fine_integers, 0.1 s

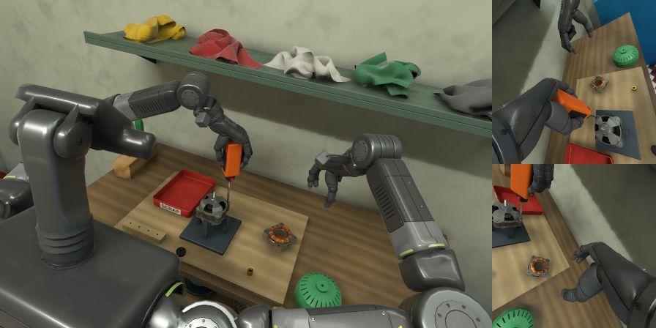R 497 -322 255, 0 0 -100, 82 57 0, 68, tips 15 6 124, 23 88 126, 6 88 125, -10 40 66, -21 39 59. L 478 -71 274, 0 1 -100, -50 87 1, 37, tips 14 -22 124, 21 -76 125, 4 -72 125, -12 -69 122, -28 -87 110. Base. Camera -126 -300 711, 79 24 -56, 36 -93 11
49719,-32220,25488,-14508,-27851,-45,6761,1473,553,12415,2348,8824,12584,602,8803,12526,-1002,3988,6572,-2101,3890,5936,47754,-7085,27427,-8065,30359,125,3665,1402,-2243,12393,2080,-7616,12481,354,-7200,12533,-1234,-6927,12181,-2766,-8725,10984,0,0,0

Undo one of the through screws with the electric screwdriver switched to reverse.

49764,-32219,25515,-14508,-27852,-45,6760,1489,602,12415,2345,8841,12583,599,8820,12528,-1020,3986,6561,-2151,3942,5884,47782,-6985,26532,-8087,30402,273,2165,1807,-6229,10809,2118,-5851,12117,429,-5538,11950,-1215,-6747,12158,-2772,-8751,11007,0,-5,2
